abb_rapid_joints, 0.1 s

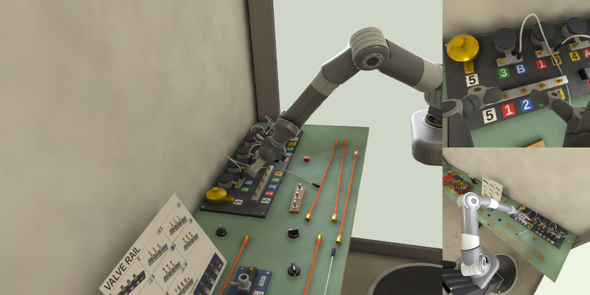R joints -43 52 -36 105 27 6 104, 721 69 115, 52 -23 -82, -33 -94 5, 44, tips 0 -35 158, 30 123 158, 0 33 160, -30 124 157. Torso joints 878. Base. Camera 273 1548 1019, 33 -82 -46, -94 -32 -12
MoveAbsJ [-42.6,51.7,-36.1,104.9,26.7,6.0,103.8], vmax, fine, tool0;
g_MoveTo 44.4;
Set_thumb [0.0,-35.0,158.1];
Set_index [30.3,123.4,157.5];
Set_middle [0.0,32.8,159.8];
Set_ring [-30.3,124.3,157.4];
Set_torso [878.0];
Set_base [0.0,0.0,0.0];

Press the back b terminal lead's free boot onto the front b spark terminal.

MoveAbsJ [-38.0,44.5,-31.8,107.1,20.9,20.1,91.9], vmax, fine, tool0;
g_MoveTo 44.6;
Set_thumb [0.0,-35.2,158.8];
Set_index [30.3,124.4,157.1];
Set_middle [0.0,33.1,159.7];
Set_ring [-30.3,124.3,156.9];
